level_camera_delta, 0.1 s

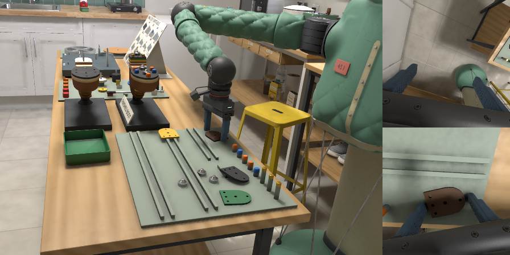R 113 485 1126, 0 100 0, -55 0 83, 82. L 415 149 461, 0 100 0, -45 0 89, 110. Base. Camera 1306, 3 39 92, 100 -7 0

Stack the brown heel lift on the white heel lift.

R500500500500500500482 L500500500 B500500500
